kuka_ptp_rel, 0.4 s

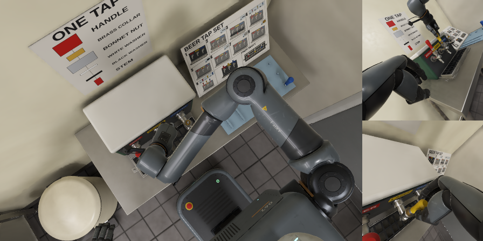R joints 92 26 -103 109 76 -97 169, 467 -4 1057, 0 0 -100, 43 -90 0, 23, tips 16 26 123, 25 66 124, 6 66 124, -13 42 57. L joints -40 41 9 92 -48 58 68, 330 371 976, 37 -39 -84, -61 59 -54, 22, tips 17 -27 123, 25 -66 124, 6 -66 125, -14 -66 121. Torso joints 845. Base. Camera 316 44 2107, 15 -12 -98, -64 -76 0

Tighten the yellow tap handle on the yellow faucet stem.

R: PTP_REL {A1 3.88, A2 5.24, A3 -7.50, A4 9.82, A5 -15.90, A6 9.98, A7 -15.56}
R: GRIP(23.1)
R: SET_middle({middle_x 0.0, middle_y 1.4, middle_z -0.2})
L: PTP_REL {A1 -0.18, A2 0.06, A3 0.10, A4 0.35, A5 -0.03, A6 -0.12, A7 0.17}
L: GRIP(22.2)
SET_torso({t1 -1.2})
